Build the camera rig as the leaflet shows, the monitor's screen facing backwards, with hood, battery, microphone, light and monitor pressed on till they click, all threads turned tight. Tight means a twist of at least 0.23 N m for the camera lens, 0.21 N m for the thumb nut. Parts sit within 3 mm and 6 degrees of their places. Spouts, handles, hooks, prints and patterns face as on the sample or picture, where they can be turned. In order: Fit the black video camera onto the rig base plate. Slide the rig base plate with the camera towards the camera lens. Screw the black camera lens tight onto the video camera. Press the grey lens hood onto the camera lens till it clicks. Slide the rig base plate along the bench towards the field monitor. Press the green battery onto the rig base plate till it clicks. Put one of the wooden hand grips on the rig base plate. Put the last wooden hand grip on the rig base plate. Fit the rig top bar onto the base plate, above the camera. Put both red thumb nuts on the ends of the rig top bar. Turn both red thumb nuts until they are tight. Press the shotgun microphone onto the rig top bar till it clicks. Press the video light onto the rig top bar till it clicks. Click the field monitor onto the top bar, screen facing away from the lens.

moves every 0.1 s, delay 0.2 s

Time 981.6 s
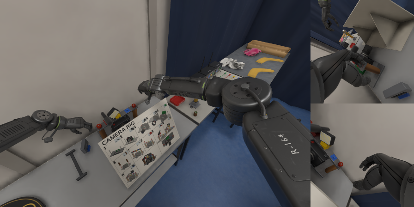C544 R487613385504593536426479563040t513513605i520566605m505566606r492534556l482533550e556553306 L402650345502599517406507468039t513486604i520435605m506434605r492466555l482467550e380576267

L493520492
hold
L500504498
hold
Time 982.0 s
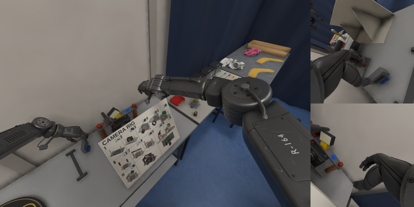C544 R487613385504593536426479563040t513513605i520566605m505566606r492534556l482533550e556553306 L396660341497599514404500474040t513487604i520435605m506434605r492466555l482467550e382579268

L500500499
hold
hold
hold
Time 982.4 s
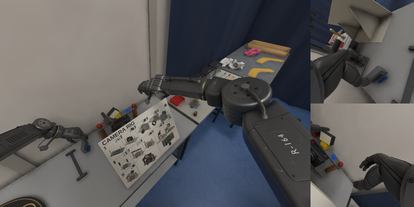C544 R487613385504593536426479563040t513513605i520566605m505566606r492534556l482533550e556553306 L396661341496599513403500474040t513487604i520435605m506434605r492466555l482467550e382580268

L505492497500495500500t500503500i500497500m500498500
L509485494500491500500e491483492
L513477491499485499500
L517470489499480499500
L520467487499477498500
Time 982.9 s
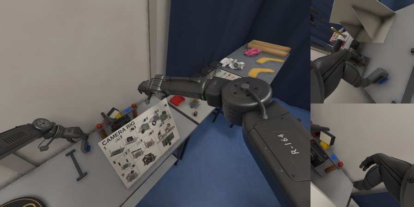C544 R487613385504593536426479563040t513513605i520566605m505566606r492534556l482533550e556553306 L398657340495599513406500466045t513489604i520432605m506432605r492466555l482467550e380575265

L521465487499476497500
L521465487499475497500
L520466488499475496500
L519467489499475495500
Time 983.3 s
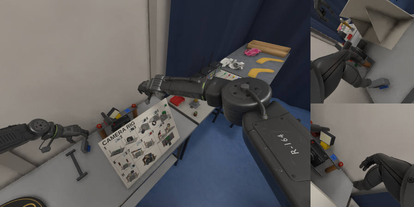C544 R487613385504593536426479563040t513513605i520566605m505566606r492534556l482533550e556553306 L403647336494599510418500443045t512490604i520432605m506432605r492466555l482467550e375564259

L518469489500475494500
L517471489500475493500
L516473490501475492500
L514476491501476491500
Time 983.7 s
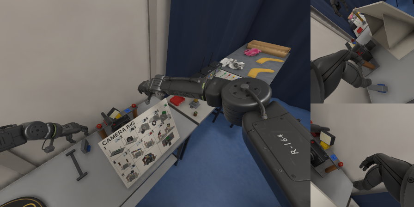C544 R487613385504593536426479563040t513513605i520566605m505566606r492534556l482533550e556553306 L408638333496600508436504423045t512490604i520432605m506432605r492466555l482467550e374555253

L513479492502477490500
L511483493503477488500
L509486494504478487500
L506490495505479486500
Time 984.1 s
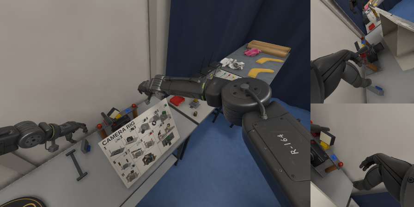C544 R487613385504593536426479563040t513513605i520566605m505566606r492534556l482533550e555553306 L412631331504599510459510409045t512490604i520432605m506432605r492466555l482467550e373549250

L504494496506480485500
L503497499506480485500
L503498502506480484500
L505498507506480485500
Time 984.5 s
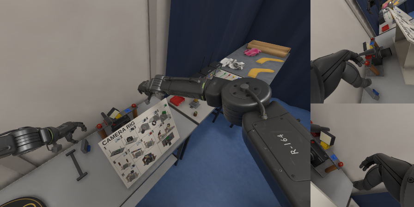C544 R487613385504593536426479563040t513513605i520566605m505566606r492534556l482533550e555553306 L414628330516597517483520404045t512490604i520432605m506432605r492466555l482467550e373550245

L507498512505479485500
L509497518503479485500
L512496524501479486500
L514496531499478487500
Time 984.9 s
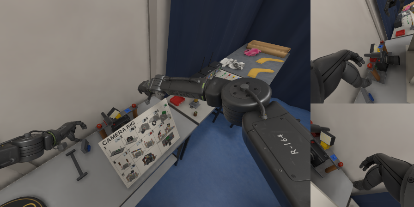C544 R487613385504593536426479563040t513513605i520566605m505566606r492534556l482533550e556553306 L416628334527593527508526404045t512490604i520432605m506432605r492466555l482467550e373554245

L517495537498478487500
L520494544496478488500
L523493549494478488500
L525493553492479489500
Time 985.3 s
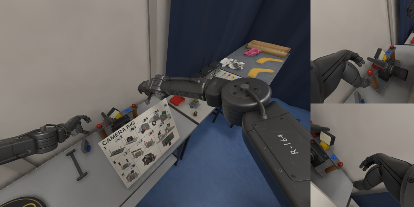C544 R487613385504593536426479563040t513513605i520566605m505566606r492534556l482533550e556553306 L420627346533589532534521408045t512490604i520432605m506432605r492466555l482467550e374558256

L526493555491479489500e524508562
L527495555492480490500e528507561
L525498551493482491500
L521504540494486493500
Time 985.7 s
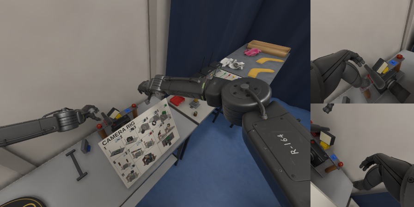C544 R487613385504593536426479563040t513513605i520566605m505566606r492534556l482533550e556553306 L429625365537587532558505419045t512490604i520432605m506432605r492466555l482467550e381561274

L515509527496490495500
L510509514
L505506506
L503503502
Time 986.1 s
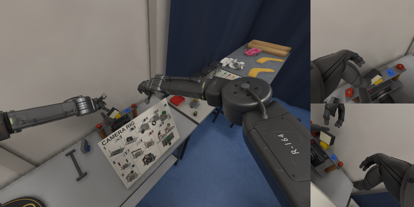C544 R487612385504593536426479563040t513513605i520566605m505566606r492534556l482533550e555553306 L433627374538587532567498426045t512490604i520432605m506432605r492466555l482467550e387564285

hold
hold
hold
hold
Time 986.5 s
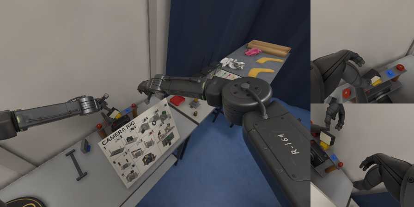C544 R487612385504593536426479563040t513513605i520566605m505566606r492534556l482533550e555553306 L434628375538587532567498426045t512490604i520432605m506432605r492466555l482467550e389564287

hold
L502508500
L503518502
L505527504501499501500
L506531504t500496500i500503500m500503500
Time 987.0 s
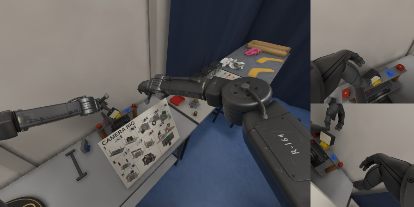C544 R487612385504593536426479563040t513513605i520566605m505566606r492534556l482533550e555553306 L434630375538587532567498426045t512490604i520432605m506432605r492466555l482467550e389565288

L507528504t500494500i500505500m500505500
L506523502500500500500i500505500
L504515501t500496500i500505500m500505500e509506508
Lt500497500i500504500
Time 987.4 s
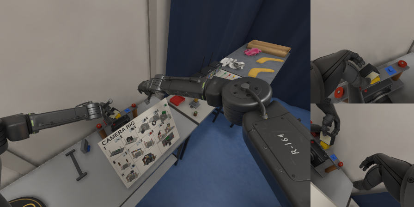C544 R487612385504593536426479563040t513513605i520566605m505566606r492534556l482533550e555553306 L436639377537587533568499426036t513485604i520436605m506436605r492466555l482467550e393570290

Lt500495499i500502500
Lt500499500m500502500
Lt500497500i500504500m500505500
Lt500497500
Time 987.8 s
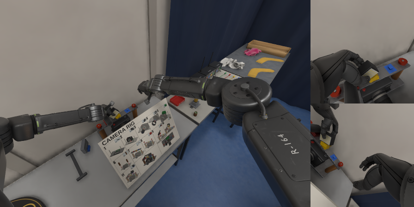C544 R487613385504593536426479563040t513513605i520566605m505566606r492534556l482533550e555553306 L436642377538587533568498426029t513481604i520439605m506440605r492466555l482467550e394571291

Lt500497500m500505500
Lt500501500i500504500m499500500
hold
Li500499500m500501499
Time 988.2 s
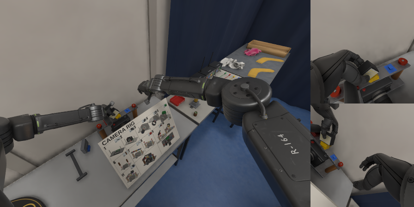C544 R487613385504593536426479563040t513513605i520566605m505566606r492534556l482533550e555553306 L436642377538587533568498426024t513480604i520443605m505444606r492466555l482467550e394571291

Lt501490498i499502499m500505498
Lt501482496i499506498m500509497r500500498l500500498
Lt502477493i499510497m500511496l501500498
Lt502479493r500500497
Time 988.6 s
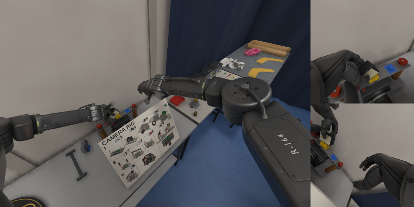C544 R487613385504593536426479563040t513513605i520566605m505566606r492534556l482533550e555553306 L436642377538587533568498426022t513479604i520444605m505444605r492466555l482467549e394571291

Lm499512496l501500498
Lt501480494r500500498
Li498510497r500500498l500500498
Lr499500498l500500498
hold
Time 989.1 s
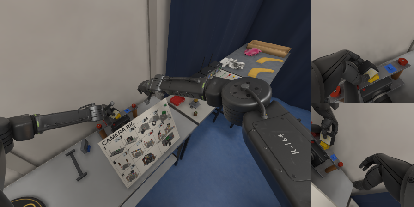C544 R487613385504593536426479563040t513513605i520566605m505566606r492534556l482533550e555553306 L436642377538587533568499426021t513478604i520444605m505445605r492466551l483467547e394571291

Lt502479493r500500498l500500498
L501498498
L501492499
L501486499499500501500
L503485500498500503500r500499499l500499499
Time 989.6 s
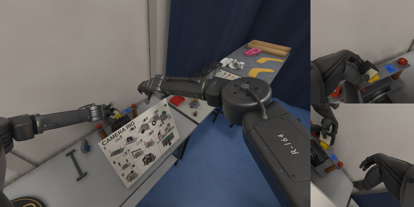C544 R487613385504593536426479563040t513513605i520566605m505566606r492534556l482533550e555553306 L436641377538587533568499426021t513478604i519445605m505445605r492467549l482467544e394570291

L505488501495500506500
L506493502494500508500
L507495503493500509500
L507496503492500510500t501479493r499499499l500499500
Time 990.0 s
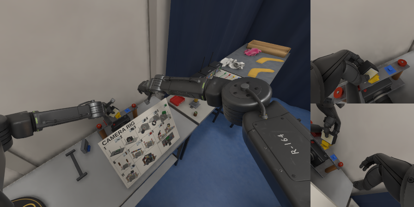C544 R487613385504593536426479563040t513513605i520566605m505566606r492534556l482533550e556553306 L437638378533590529568499426021t513478604i519445605m505445605r492466548l482466543e395568293

L507496503492501510500
L506497503492501510500
L507497503492501509500
L507498503492500509500
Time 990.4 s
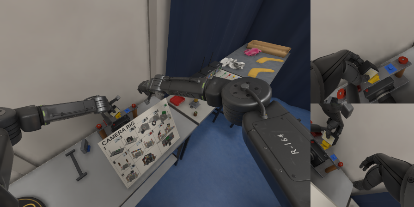C544 R487613385504593536426479563040t513513605i520566605m505566606r492534556l482533550e555553306 L438637379524595521567500426021t513478604i519445605m505445605r491465547l482465543e399567297

L507498503492500510500
L507499503492500510500
L507498503492500510500e522496516
L507499503492500509500e522496515
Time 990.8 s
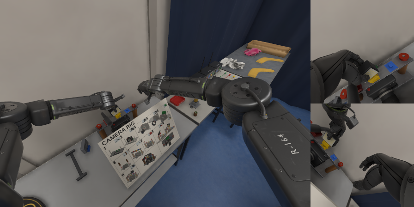C544 R487613385504593536426479563040t513513605i520566605m505566606r492534556l482533550e555553306 L440637380512599511567500426021t513478604i519445605m505445605r491465547l482465543e404566302

L506499503492500509500
L506499503493500509500
L506498502494500508500
hold
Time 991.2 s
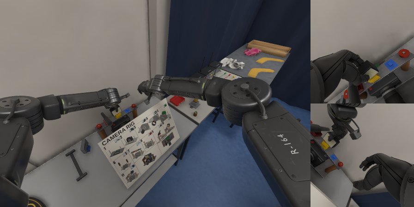C544 R487613385504593536426479563040t513513605i520566605m505566606r492534556l482533550e555553306 L441638381504600504567500426021t513478604i519445605m505445605r491465547l482465543e411566306

L503499500498500503500
hold
L501499499
hold
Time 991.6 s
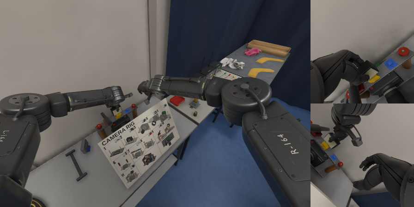C544 R487613385504593536426479563040t513513605i520566605m505566606r492534556l482533550e555553306 L442638382499600500567501426021t513478604i519445605m505445605r491465547l482465543e414566308

hold
L499501499499501501500
L498503499498502502500
L498506499
L499506499
L500507499
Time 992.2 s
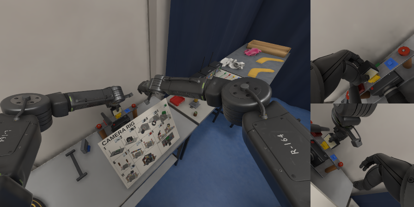C544 R487613385504593536426479563040t513513605i520566605m505566606r492534556l482533550e555553306 L441639382498600499566500425021t513478604i519445605m505445605r491465547l482465543e414566308

L501506499
hold
L501503498
hold
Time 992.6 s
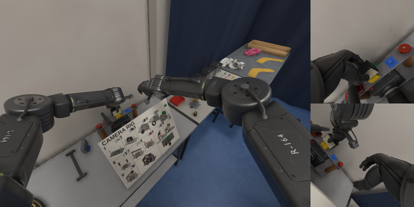C544 R487613385504593536426479563040t513513605i520566605m505566606r492534556l482533550e555553306 L441641382498600498566500425021t512478604i519445605m505445605r491465547l482465543e415567308

Lt500479493i499509498m500512495r500499500
hold
hold
L501503498t503466485i498516495m499518491
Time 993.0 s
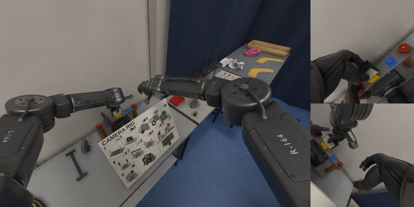C544 R487613385504593536426479563040t513513605i520566605m505566606r492534556l482533550e555553306 L441641382498600499566500425021t512478604i519445605m505445605r491465547l482465543e415567308

L501504498t507453469i497525489m499526484
L501507498t508451466i497526488m500527483
L500509498t509451464i497527486m501529482
L500512498t509451465
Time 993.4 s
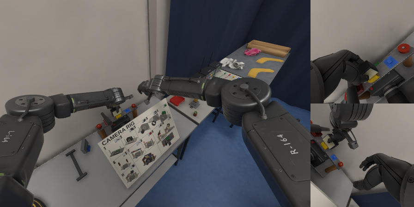C544 R487613385504593536426479563040t513513605i520566605m505566606r492534556l482533550e555553306 L441641382498600499566501425019t511477604i519445605m504445605r491464547l482465543e415567309

L500514498
L500515498
L499517498t511451464i496527487m499528484
hold
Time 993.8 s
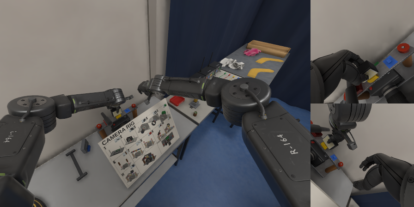C544 R487613385504593536426478563040t513513605i520566605m505566606r492534556l482533550e554553307 L441642383497600499566501425019t511477604i520446604m504446604r491464547l482465543e415569310

L500513498
hold
hold
hold
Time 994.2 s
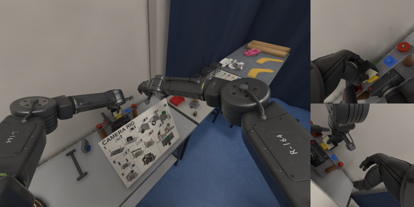C544 R487613386504593536426478563040t513513605i520566605m505566606r492534556l482533550e554554307 L441643383497600499566501425019t512477604i521446605m505445604r491464547l482465543e416569310

L500506498
L500500498
L500497498
L501495498
L501495498
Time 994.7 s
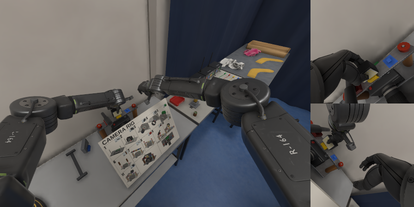C544 R487613385504593536426479563040t513513605i520566605m505566606r492534556l482533550e555553307 L441643383497600499566501425019t512477604i521446605m505445605r491464547l482465543e415569309

hold
hold
hold
hold
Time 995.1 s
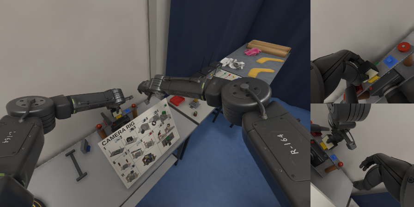C544 R487613385504593536426479563040t513513605i520566605m505566606r492534556l482533550e555553305 L441642381497600498566500425019t512477604i521446605m506445605r491464547l482465543e415568308

L501498498
L501500498t506458476i496521491m498522488
Lt502484495i499507498m499508497e504499502
L501500498500501500500t500501500i501500500m499500500
Lt500501500i501499500m499499500
Lt500501500i500499500m500499500
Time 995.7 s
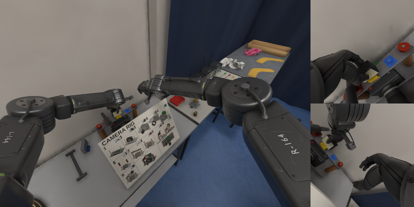C544 R487613385504593536426479563040t513513605i520566605m505566606r492534556l482533550e555553306 L441643382497600499566501425021t512478604i521445605m506445605r491464547l482465543e415568308

Lt500501500i500498500m500498500
Lt500506500i500495500m500495500r500501501l500501501
Lt500510500i499488500m500489499r500501504l500500502
Li499489500r500501503l500501503
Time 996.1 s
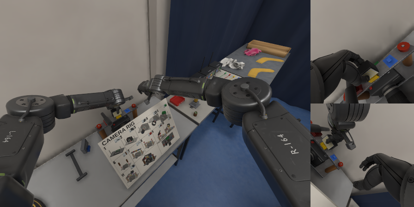C544 R487613385504593536426479563040t513513605i520566605m505566606r492534556l482533550e555553306 L441643382497600498565500424026t512481604i521443605m505442606r491464547l482465543e415568308

Li499494500m500494500r500501506
Lr500501504l501502503
L501497499t501500500r500500504l501501503
L501486499r500500502l501501503
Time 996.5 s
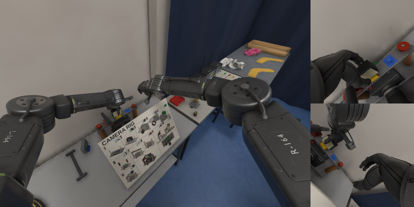C544 R487613385504593536426479563040t513513605i520566605m505566606r492534556l482533550e555553306 L441643382497600498565500424046t512490604i520432605m506432605r492466553l482467547e415568308

L501473498
L498463497500502500500
L493460496500506500500l500500501
L484470493499512499500
